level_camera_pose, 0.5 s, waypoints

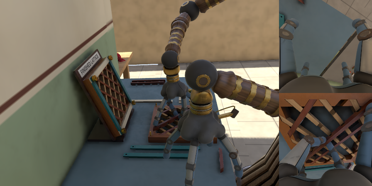R 130 665 1148, 8 99 -7, 59 -11 -80, 6, tips 0 -11 178, 136 1 166, 0 15 179, -141 1 162. L 136 543 641, 0 100 0, 89 0 -46, 195, tips 0 110 179, 110 0 179, 0 -110 179, -110 0 179. Base. Camera 713, -4 42 91, 100 9 0
R532666537508599493559489420006t500500500i500500500m500500500r500500500 L534636410500600500589500454195t500500500i500500500m500500500r500500500 B500500500

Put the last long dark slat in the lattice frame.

R532669537508599493559489420000t500512492m500485492
